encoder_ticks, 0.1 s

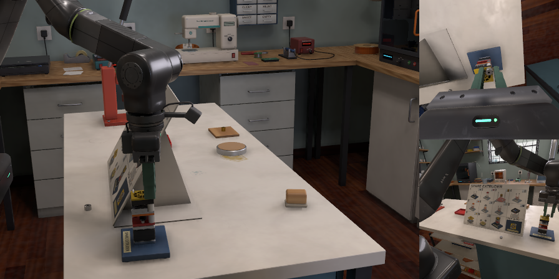R joints 37 54 56 0 70 148, 534 -438 126, 0 0 -100, -9 -100 0, 21. Torso joints 444. Base. Camera 504 -1413 519, 14 95 -29, 99 -15 -2
2469,2659,2684,2050,2846,3732,21,444,0,0,2048

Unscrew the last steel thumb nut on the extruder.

2468,2659,2684,2049,2846,3931,10,444,0,0,2048
